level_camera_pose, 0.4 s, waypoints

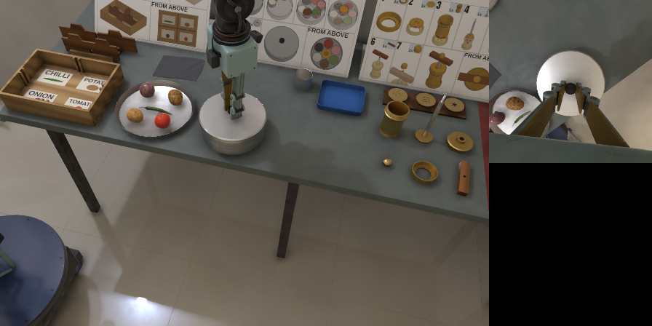R -26 855 840, 0 100 0, 46 0 -89, 28. Base. Camera 955, 1 80 60, 100 -1 0
R493714460500600500546500411028 B500500500

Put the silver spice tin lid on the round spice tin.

R493718460500600500546500411000
